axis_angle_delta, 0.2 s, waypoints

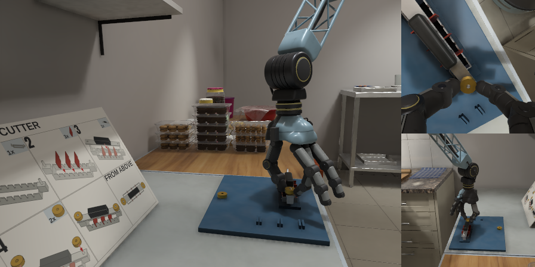R 682 -92 69, -3 6 -100, -49 87 6, 22, tips 0 -24 175, 30 105 170, 0 21 178, -30 106 170. Camera 1005 537 334, -16 -97 -19, -99 17 -2

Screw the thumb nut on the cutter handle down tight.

position: 0.0 0.0 0.0; rotation: 0.00 0.00 -1.00 12.0; gripper: 0.7; thumb: 0.0 0.7 -0.2; index: 0.0 -0.6 0.4; middle: 0.0 -0.9 -0.4; ring: 0.0 -0.7 0.4
